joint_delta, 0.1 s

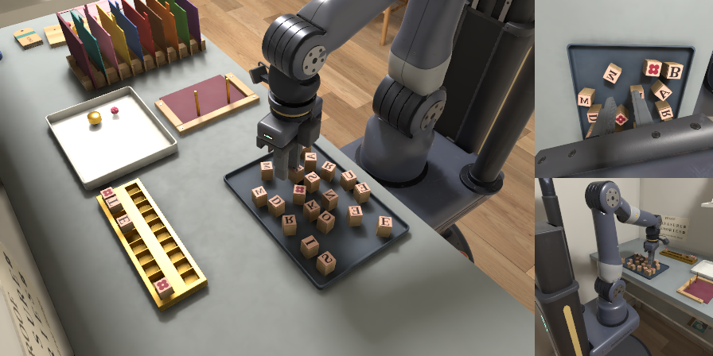R joints -3 5 103 0 72 75, 374 16 850, 1 -1 -100, -95 -31 -1, 26. Torso joints 284. Base. Camera 706 423 1390, -39 -55 -74, -82 58 0

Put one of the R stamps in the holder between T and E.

R459431565506508509500
